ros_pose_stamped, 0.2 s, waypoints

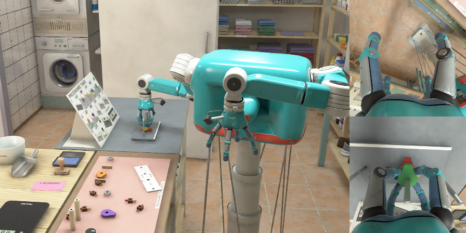R -292 -590 68, 0 0 -100, 89 -46 0, 38, tips 0 -26 123, 26 0 123, 0 26 123, -26 0 123. L 418 24 330, 0 0 -100, 0 -100 0, 126, tips 0 73 123, 73 0 123, 0 -73 123, -73 0 123. Base. Camera 1638 296 902, -87 -33 -35, -35 94 0
right_pose: {position: {x: -0.2923, y: -0.5895, z: 0.0681}, orientation: {x: 0.855, y: 0.519, z: -0.002, w: 0.001}}
right_gripper: {position: 0.0380}
right_thumb: {thumb_x: 0.0000, thumb_y: -0.0257, thumb_z: 0.1226}
right_index: {index_x: 0.0258, index_y: 0.0000, index_z: 0.1228}
right_middle: {middle_x: 0.0000, middle_y: 0.0256, middle_z: 0.1228}
right_ring: {ring_x: -0.0260, ring_y: 0.0000, ring_z: 0.1225}
left_pose: {position: {x: 0.4178, y: 0.0237, z: 0.3298}, orientation: {x: -1.000, y: 0.000, z: 0.000, w: 0.000}}
left_gripper: {position: 0.1261}
left_thumb: {thumb_x: 0.0000, thumb_y: 0.0727, thumb_z: 0.1231}
left_index: {index_x: 0.0728, index_y: 0.0000, index_z: 0.1231}
left_middle: {middle_x: 0.0000, middle_y: -0.0728, middle_z: 0.1231}
left_ring: {ring_x: -0.0728, ring_y: 0.0000, ring_z: 0.1231}
base: {forward: 0.0000, left: 0.0000, turn_left: 0.000}

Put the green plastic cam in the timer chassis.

right_pose: {position: {x: -0.2921, y: -0.5897, z: 0.0683}, orientation: {x: 0.855, y: 0.519, z: -0.002, w: 0.001}}
right_gripper: {position: 0.0441}
right_thumb: {thumb_x: 0.0000, thumb_y: -0.0294, thumb_z: 0.1226}
right_index: {index_x: 0.0294, index_y: 0.0000, index_z: 0.1228}
right_middle: {middle_x: 0.0000, middle_y: 0.0293, middle_z: 0.1229}
right_ring: {ring_x: -0.0297, ring_y: 0.0000, ring_z: 0.1226}
left_pose: {position: {x: 0.4180, y: 0.0236, z: 0.3297}, orientation: {x: -1.000, y: 0.000, z: 0.000, w: 0.000}}
base: {forward: 0.0000, left: -0.0001, turn_left: 0.000}
